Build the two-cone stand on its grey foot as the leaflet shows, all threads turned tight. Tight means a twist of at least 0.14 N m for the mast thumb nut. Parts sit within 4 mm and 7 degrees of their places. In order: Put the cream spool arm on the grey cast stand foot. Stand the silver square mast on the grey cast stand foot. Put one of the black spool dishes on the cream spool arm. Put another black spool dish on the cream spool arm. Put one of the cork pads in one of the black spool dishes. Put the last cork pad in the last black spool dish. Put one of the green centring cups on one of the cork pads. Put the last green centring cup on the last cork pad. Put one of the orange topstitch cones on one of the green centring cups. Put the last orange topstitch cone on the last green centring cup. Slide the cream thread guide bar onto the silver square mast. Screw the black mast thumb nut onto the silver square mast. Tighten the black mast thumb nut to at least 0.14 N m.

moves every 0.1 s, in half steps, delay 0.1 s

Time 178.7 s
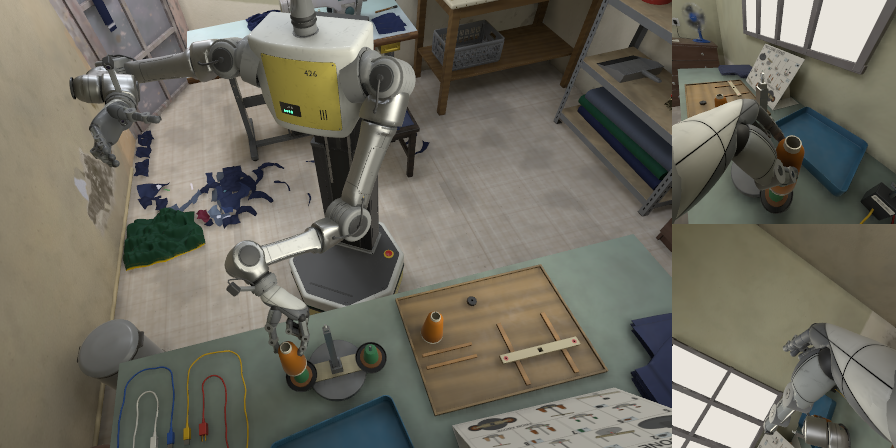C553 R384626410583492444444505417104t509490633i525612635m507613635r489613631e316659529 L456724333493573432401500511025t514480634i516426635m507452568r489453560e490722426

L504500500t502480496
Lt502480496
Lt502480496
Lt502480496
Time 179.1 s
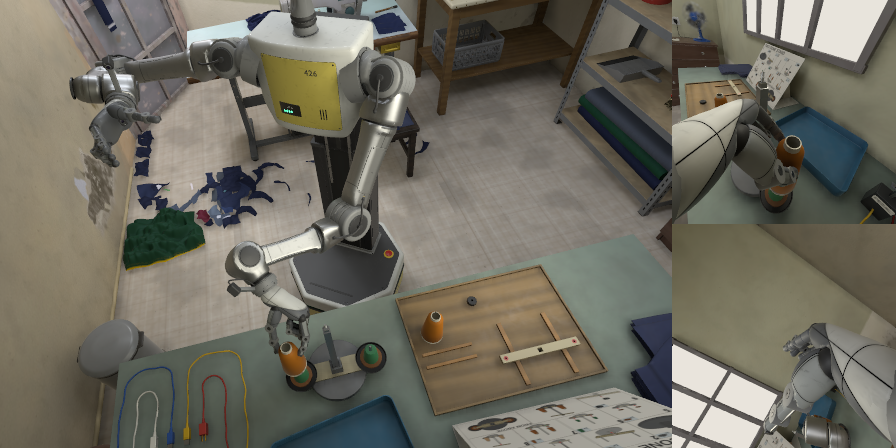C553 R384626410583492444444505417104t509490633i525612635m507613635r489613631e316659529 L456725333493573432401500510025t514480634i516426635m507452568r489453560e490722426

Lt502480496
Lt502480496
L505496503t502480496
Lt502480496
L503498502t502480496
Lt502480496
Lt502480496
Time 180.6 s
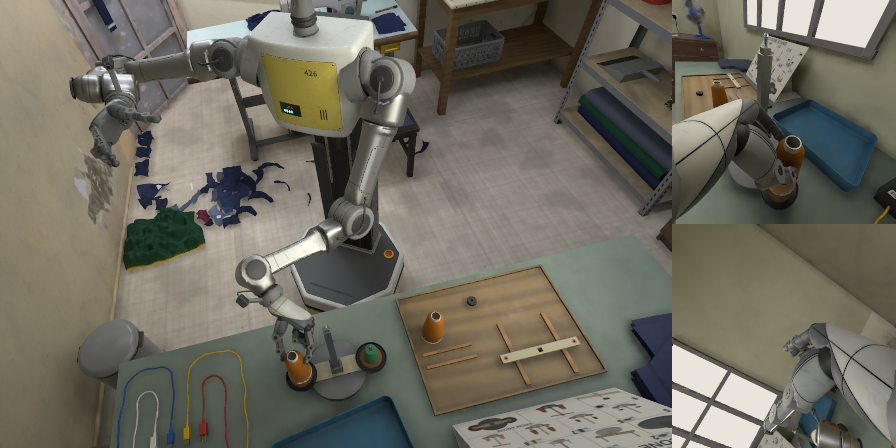C553 R384626410583492444444505417104t509490633i525612635m507613635r489613631e316659528 L457740333494573432401501510025t514480634i516426635m507452568r489453560e492725430

L501504503t502480496e503498495
Lt502480496
Lt502480496
Lt502480496
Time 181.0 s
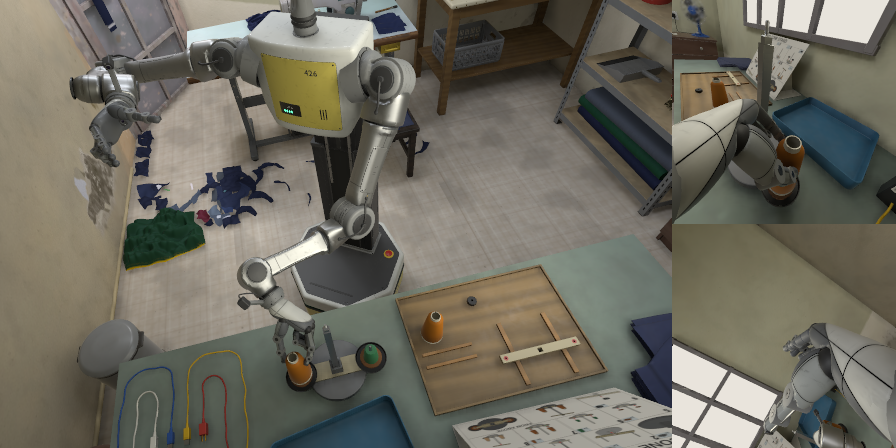C553 R384626410583492444444505417104t509490633i525612635m507613635r489613631e316659529 L457741333493573432401501510025t514480634i516426635m507452568r489453560e493726430

Lt502480496
L503502502t502480496
L504510500t502480496
L503516499
L502518501501500503500
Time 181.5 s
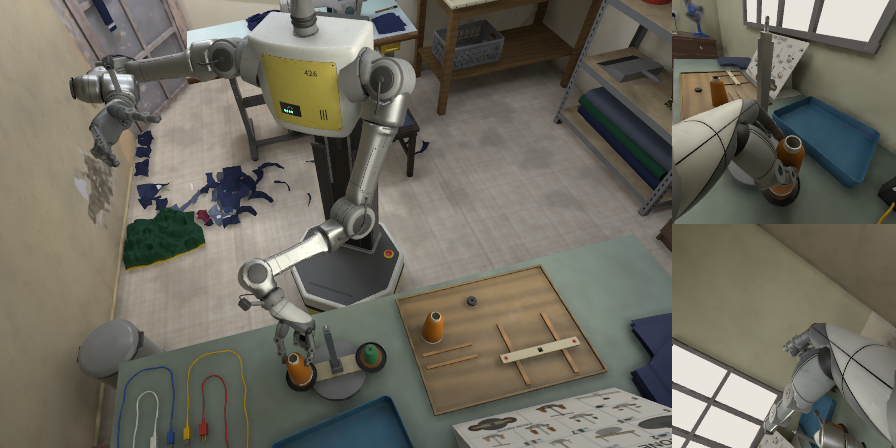C553 R384626410583492444444505417104t509490633i525612635m507613635r489613631e316659528 L457743333493573432401501510025t514480634i516426635m507452568r489453560e493726430

L503514502
L503506502
hold
hold
Lt501490499i501509498
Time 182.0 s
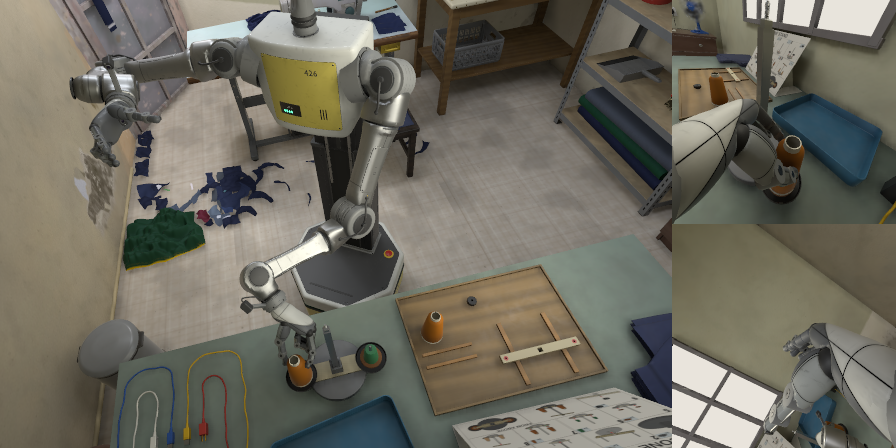C553 R384626410583492444444505417104t509490633i525612635m507613635r489613631e316659528 L457745333493573432401500510025t514480634i516426635m507452568r489453560e493727431

L502498501503500499500t500501500i500501500
Li500499500
hold
Lt500501500i500499500
hold
Lt499505500i500495500m500500501
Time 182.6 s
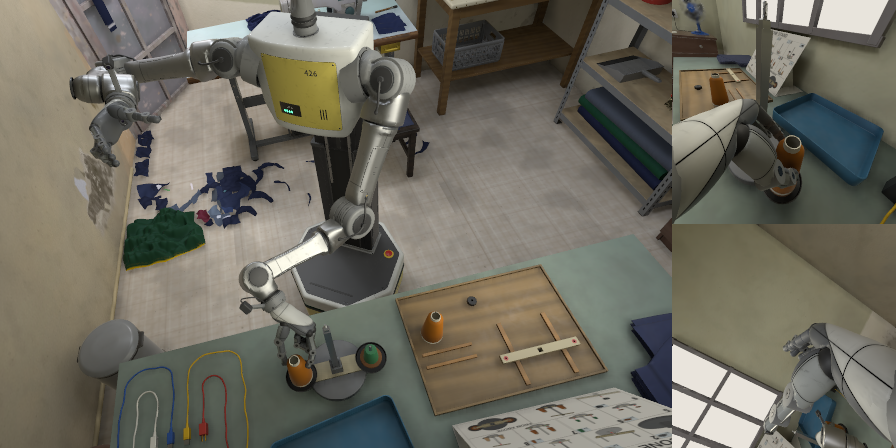C553 R384626410583492444444505417104t509490633i525612635m507613635r489613631e316659528 L457745333493574433401500510028t513482634i516423636m507452568r489453560e493726431

L503496504t499507500i500488500m500501506r500502505
L504482514497500501500m500502508r500503507
L507466529t500502500i500494500m500502508r500503507
L518454546t500499500m499500506r500501506
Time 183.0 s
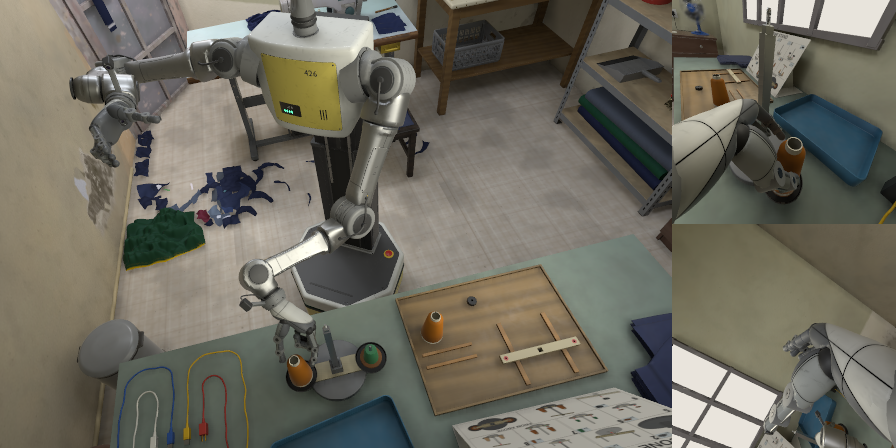C553 R384626410583492444444505417104t509490633i525612635m507613635r489613631e316659528 L457743334493573432401500510039t512488634i516412636m507453574r489456566e493727431

L530450560m499499504
L553466569500502500500e546532537
L575486571t500499500r500500501e566540546
L590498568498504499500m500500501r500500501
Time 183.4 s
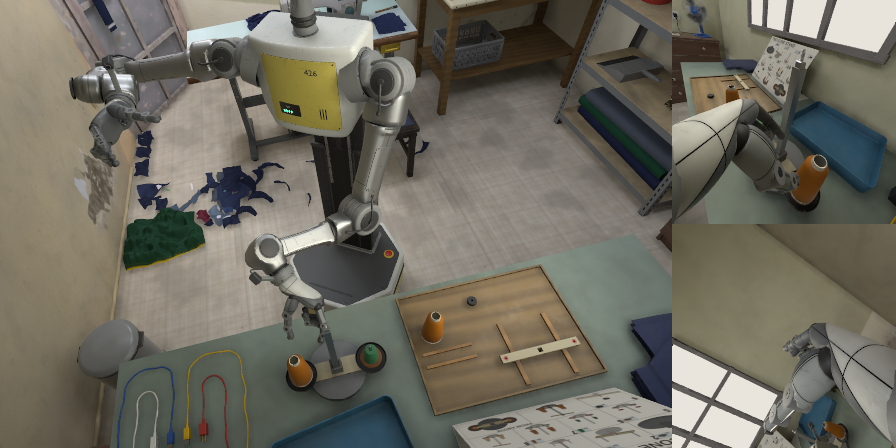C553 R384626410583492444444505417104t509490633i525612635m507613635r489613631e316659528 L464735347491573432401499512038t512487634i516412636m506453579r489456570e499732438

L594500561
L599498553501504498500
L603498546501504498500e584522547
L607500539e590516543
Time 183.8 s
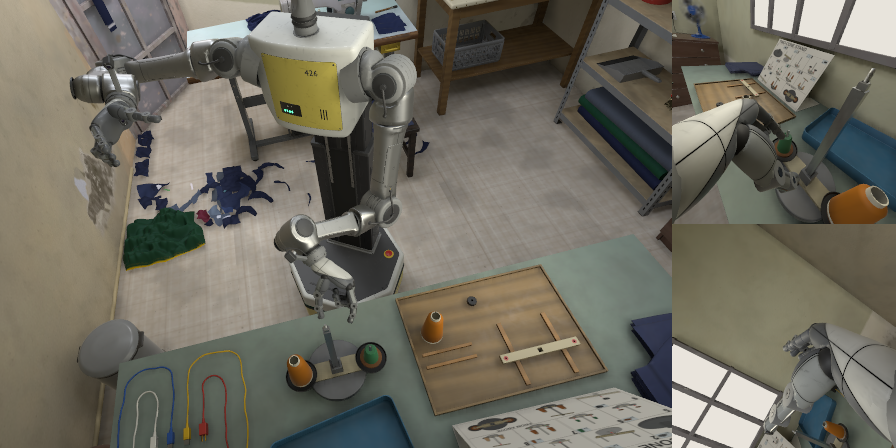C553 R384626410583492444444505417104t509490633i525612635m507613635r489613631e316659528 L483735359489573432401499515038t512487634i516412636m506453580r489457571e515740450

L611500532498502499500e590510543
L612498525500504500500e588504544
L609498522500504500500e570504555
L610498520500504500500e556504563
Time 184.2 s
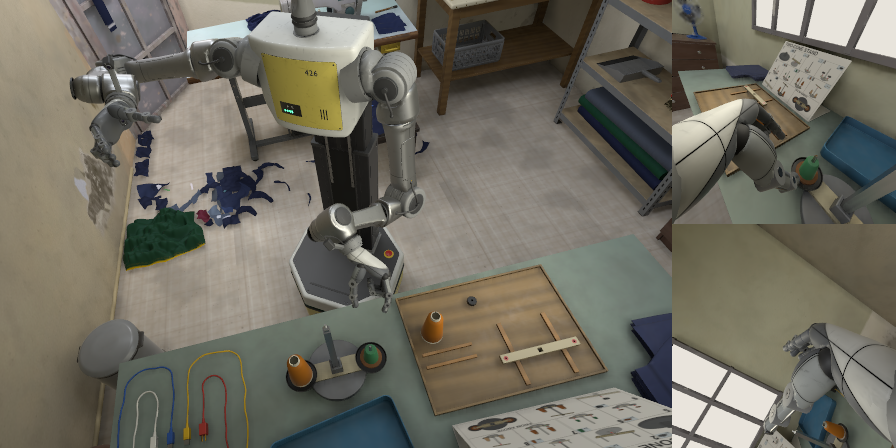C553 R384625410583492444444505417104t509490633i525612635m507613635r489613631e316659528 L505735365487573433402499518038t512487634i516412636m506453580r489456571e534742459

L610498520498502499500e563498560
L610498520498502499500e577490554
L610500520498504499500e583482553
L611506518e583478557
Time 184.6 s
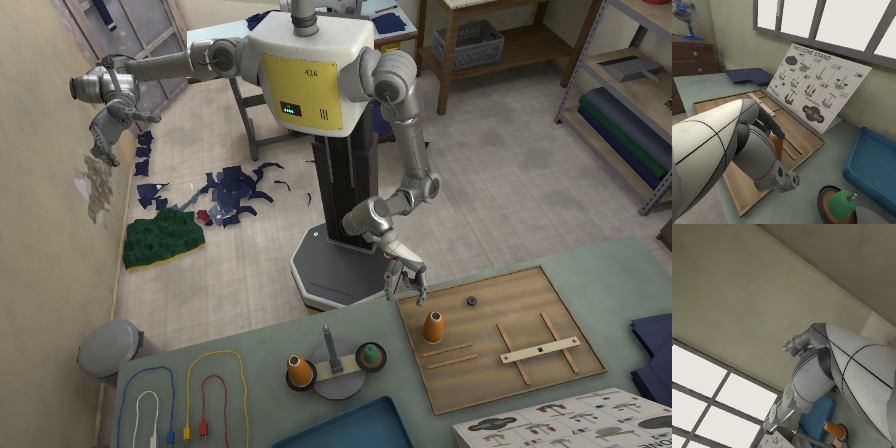C553 R384626410583492444444505417104t509490633i525612635m507613635r489613631e316659529 L528735369485572433402499521038t512487634i516412636m506453580r489456571e548742472

L605512517498502499500e577474559
L579528514500502500500
L549540511500502500500
L524532506
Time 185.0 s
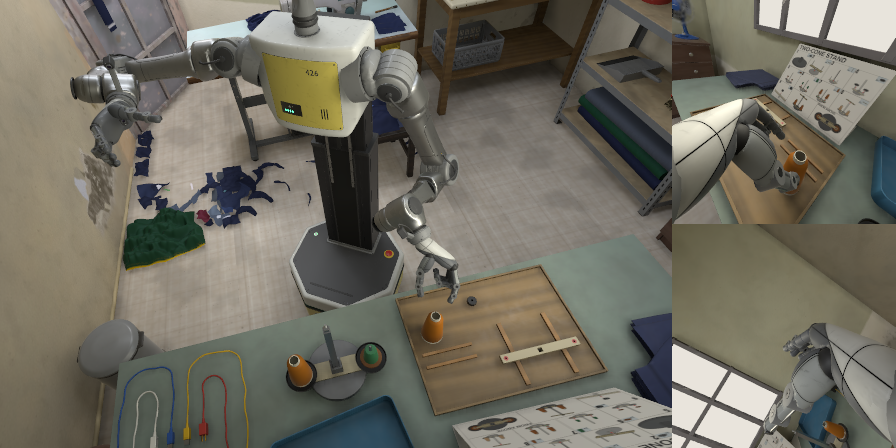C553 R384625410583492444444505417104t509490633i525612635m507613635r489613631e316659528 L546739372483572433403499523038t512487634i516412636m506453580r489456571e563737484

hold
L502502501
hold
hold
